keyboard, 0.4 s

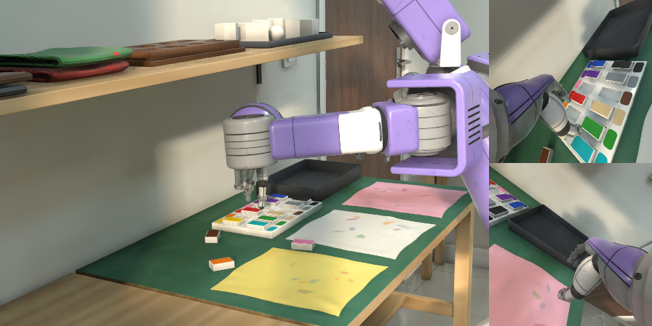R 342 457 1952, 0 100 0, -85 0 52, 61, tips 15 9 125, 24 85 125, 6 85 125, -10 40 66. L 7 480 1651, 0 100 0, 44 0 -90, 34, tips 15 -13 124, 15 -80 125, 6 -43 74, -10 -40 66. Base. Camera 544, -1 23 97, 100 3 0

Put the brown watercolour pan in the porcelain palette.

L> a43 f3 s41 e14 x1
